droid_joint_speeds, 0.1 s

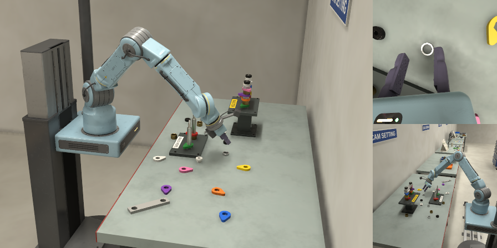R joints 43 44 29 99 18 25 95, 643 -154 72, 49 30 -82, 53 -85 0, 41. Torso joints 511. Base. Camera 790 -1773 783, -17 91 -37, 98 20 2

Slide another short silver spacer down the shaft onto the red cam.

[-0.04, 0.03, 0.00, 0.03, 0.04, -0.09, 0.02, 0.43, 0.000, 0.000, 0.000, 0.00]
